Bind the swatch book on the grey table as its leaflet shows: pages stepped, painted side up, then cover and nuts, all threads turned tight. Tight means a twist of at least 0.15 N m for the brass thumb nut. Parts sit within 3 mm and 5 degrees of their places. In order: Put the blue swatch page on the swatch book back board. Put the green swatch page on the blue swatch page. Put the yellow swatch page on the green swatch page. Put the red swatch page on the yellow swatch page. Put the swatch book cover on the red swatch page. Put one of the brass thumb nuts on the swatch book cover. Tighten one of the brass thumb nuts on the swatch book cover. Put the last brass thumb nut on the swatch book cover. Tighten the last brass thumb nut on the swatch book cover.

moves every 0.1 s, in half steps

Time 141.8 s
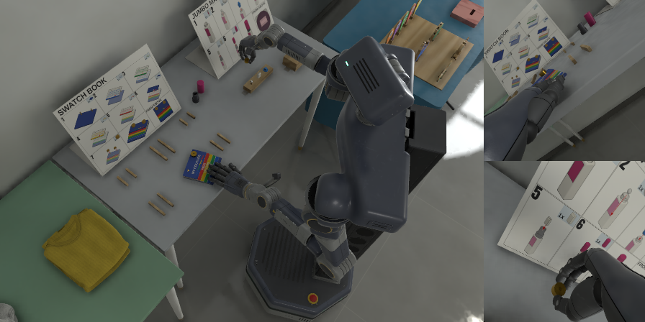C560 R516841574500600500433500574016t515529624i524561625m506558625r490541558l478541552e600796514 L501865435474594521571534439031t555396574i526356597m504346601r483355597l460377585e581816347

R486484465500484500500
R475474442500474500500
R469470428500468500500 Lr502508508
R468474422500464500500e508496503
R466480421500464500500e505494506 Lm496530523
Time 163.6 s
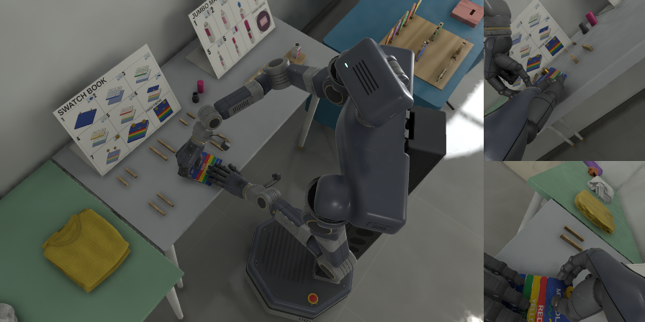C560 R465847442500600500433500426025t517528624i524568625m506569626r490541566l479540560e542788508 L500865434473594522572534440030t555396574i527357597m504346601r482355598l460377585e581816347

R483500523t499498500
R464502508
R473502503m499495499 Lr502506507
Rt499499500
R499500502m500499500 Lm500529523
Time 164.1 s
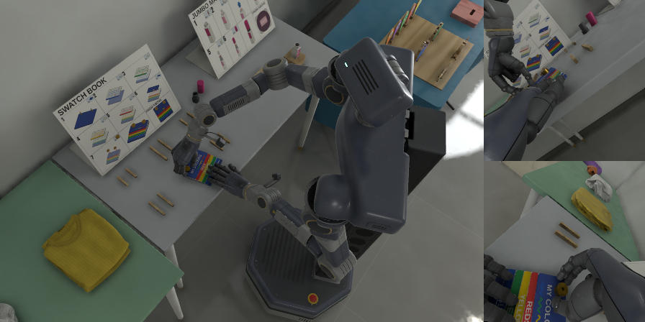C560 R461847443500600500433500426027t515526624i524568625m506567625r490541566l479540560e540787507 L501865434473594522572534440030t555396574i527357597m504346601r483355598l460377585e581816347

Rm500501500
Rt500504500i500495500m500495500
R497504500
Rt500504500i500495500
R499504502t500504500i500495500m500501500 Lr501506506
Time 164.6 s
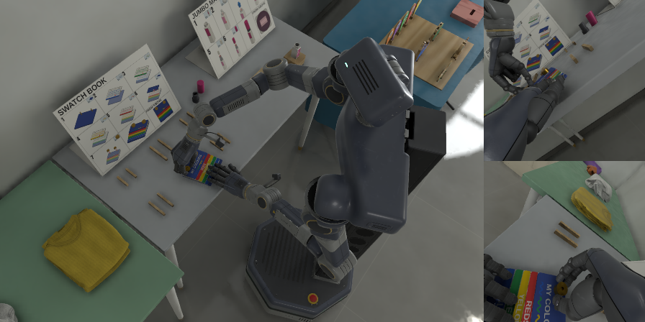C560 R460848443500600500433500426019t515530624i524563625m506563626r490540566l479540560e540787507 L500865434473594522572534440030t555396574i527357597m504346601r483355597l460377585e581816347

Ri500495500
Rt500504500i499494500
Rt500505500i499492500
Rt500506500i499491499
Rt500508499i499489498
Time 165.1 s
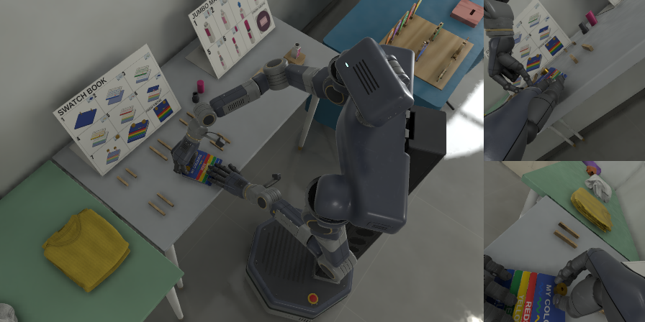C560 R460847443500600500433500426015t515532625i525558627m506566626r490540566l478540560e540787507 L501865434473594521572534440030t555396574i527357597m504346601r482355597l460377585e581816347

Rt500508499i499491498
Rt500507499i499497499
Rt500504499
Rt501509497i498494498m500494498r500500499l500500499
Rt502516494i497490496m500490496r500500497l500500497
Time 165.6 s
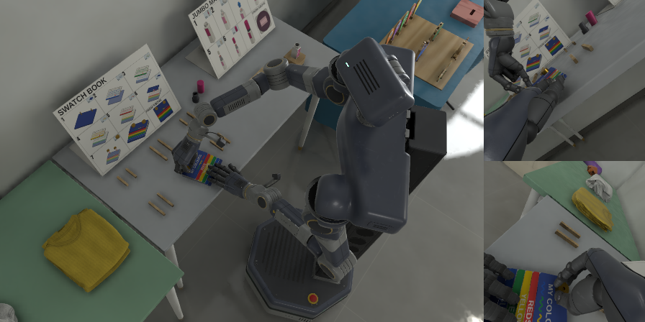C560 R461848443500600500433500426006t515537624i524553626m506565625r490540566l478540559e540787507 L501865434473594521572534440030t555396574i527357597m504346601r482355597l460377585e581816347

Rt500499500i499499500m501499500r500499500l500499500
Rt500507498i499496499m501498499r499500500l501500500 Li500500499
Rt501516494i498494497m500494497r500501498l501500499
Rt502523491i497489495m500489496r500500497l501501497 Lr501507507
Rt501511496i498495497m500495498r500499499l500500499 Li500500501
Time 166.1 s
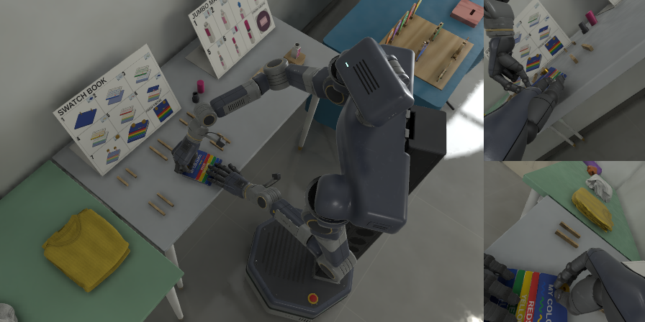C560 R461848443500600500433500426004t517539624i524551625m506564624r490540563l479540557e540787507 L500865434474594521572534440030t555396574i527357596m504346601r482355597l460377585e581816347

Rt499499500i500501500m500500501r500499502l499500502 Li500500501
Rt497496501i500504501m500503501l499500502
Rt497494501i500505501m500504501l500500501 Lm501530523
Rt497491500i501516501m501506500l501500501
R491502506t497490500i500515500m501505500r500501501
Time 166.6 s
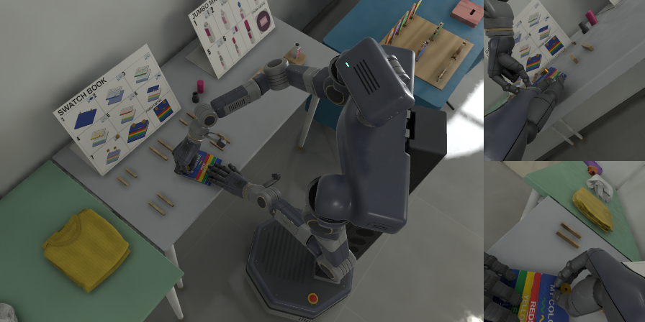C560 R461848443500600500433500425016t518533624i525558625m506570625r490540565l478539559e540787507 L500865434474594521572534440030t555396574i527356597m504346601r482355597l460377585e581816347

Ri500514501m501502500
Rm500497500
Rm500496500
Lr501507507
Rt499499500
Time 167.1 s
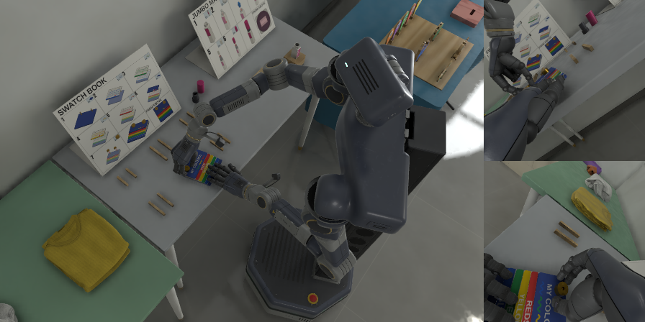C560 R460848443500600500433500426026t516526624i524567625m506568625r490540566l478539559e540787507 L500865434473594521572534440030t555396574i527357597m504346601r483355597l460377585e581816347

Lr501507508
hold
Lr501506507
R497500500
hold
hold
